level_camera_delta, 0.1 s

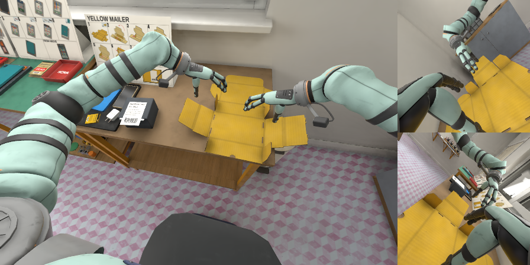R 176 400 302, -19 98 9, -89 -21 40, 81, tips 13 -10 103, 18 89 104, 3 89 106. L 15 374 384, 28 96 -2, -96 28 7, 81, tips 13 11 103, 18 -89 104, 4 -89 106. Base. Head 14 45. Camera 1242, -5 86 51, 100 6 0

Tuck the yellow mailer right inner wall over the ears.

R507502486508498492496t500509501i500495501m500494500 L505507511499504506500t500495501i500508501m500504499 B500500500 E499500
